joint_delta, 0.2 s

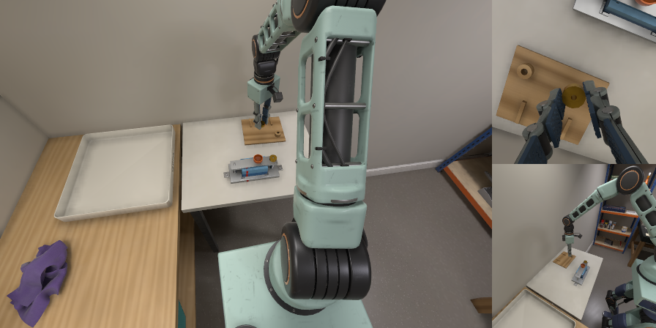R joints 11 40 10 93 -10 49 -31, 562 -48 128, -1 -2 -100, -56 83 -1, 27. Torso joints 408. Base. Camera -10 122 713, 55 -10 -83, -19 -98 0

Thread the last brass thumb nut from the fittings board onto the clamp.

R537477569548447488306474 B500500500
